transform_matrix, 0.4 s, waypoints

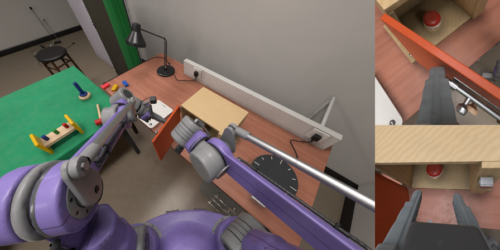R 365 -75 289, 54 -25 -81, -68 -69 -24, 46. L 464 87 228, 10 -58 -81, -98 -17 0, 0. Camera 29 -4 819, 57 -4 -82, -6 -100 0
right matrix: 0.495 -0.685 0.535 0.365 -0.683 -0.687 -0.248 -0.075 0.537 -0.243 -0.808 0.289; gripper: 0.046
left matrix: 0.140 -0.985 0.102 0.464 -0.797 -0.173 -0.579 0.087 0.588 0.000 -0.809 0.228; gripper: 0.000

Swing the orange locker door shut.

right matrix: 0.495 -0.684 0.535 0.365 -0.683 -0.687 -0.247 -0.076 0.537 -0.243 -0.808 0.289
left matrix: 0.139 -0.985 0.101 0.440 -0.796 -0.172 -0.580 0.024 0.589 0.000 -0.808 0.228
